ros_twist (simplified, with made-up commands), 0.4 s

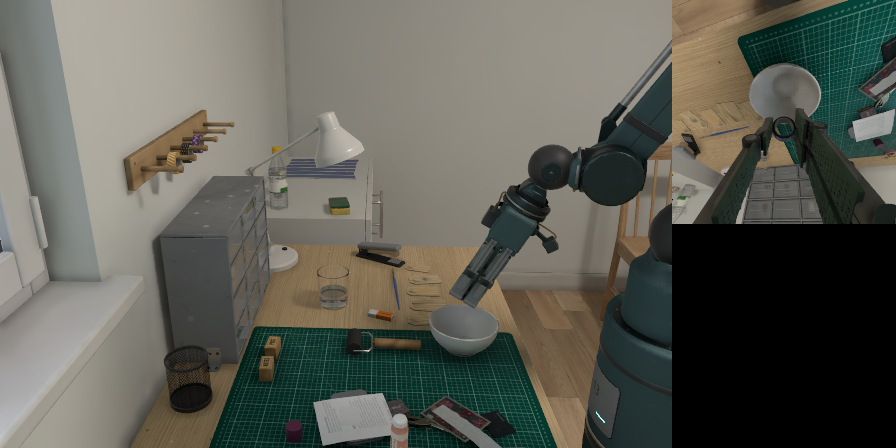R 398 -110 905, 42 -12 -90, 27 96 0, 37. Camera 598 989 1474, 7 -93 -36, -100 -7 -1

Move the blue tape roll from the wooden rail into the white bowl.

twist: {linear: {x: 0.000, y: 0.000, z: -0.055}, angular: {x: 0.00, y: 0.00, z: 0.00}}
gripper: {position: 0.028}
